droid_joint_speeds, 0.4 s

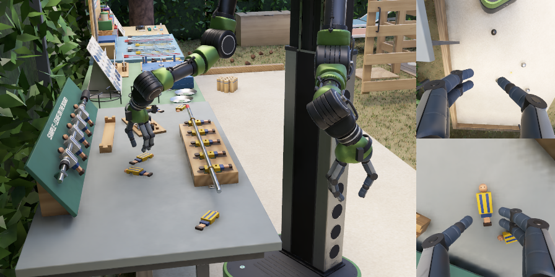R joints -7 12 69 -40 -81 -87, 536 -235 878, -1 1 -100, -18 98 1, 46, tips 0 -32 145, 12 31 146, -12 31 147. L joints 38 12 78 -38 -104 -73, 383 541 934, 0 0 -100, -86 50 0, 41, tips 0 30 146, 12 -29 147, -12 -29 146. Torso joints 810. Base. Camera 1356 1241 1514, -57 -75 -35, -79 61 -3

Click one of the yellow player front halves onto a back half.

[0.00, 0.00, -0.01, 0.00, 0.01, 0.02, 0.64, 0.000, 0.000, 0.000, 0.000, 0.000, 0.000, 0.000, 0.000, 0.000, 0.00, 0.00, -0.01, 0.00, 0.00, 0.00, 0.67, 0.000, 0.000, 0.000, 0.000, 0.000, 0.000, 0.000, 0.000, 0.000, 0.000, 0.000, 0.000, 0.000]
